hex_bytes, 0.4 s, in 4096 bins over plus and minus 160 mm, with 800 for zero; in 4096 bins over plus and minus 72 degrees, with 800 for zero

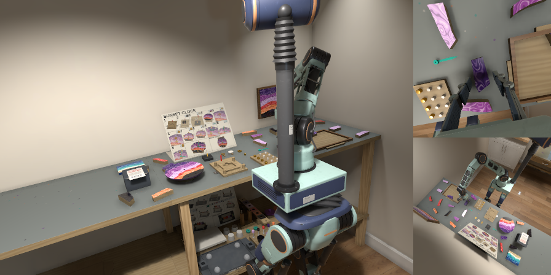R 401 581 1518, 0 100 0, 90 0 44, 61. Base. Camera 648, -3 33 94, 99 11 0

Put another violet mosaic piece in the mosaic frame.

7F17CF8198008008008F5800800800
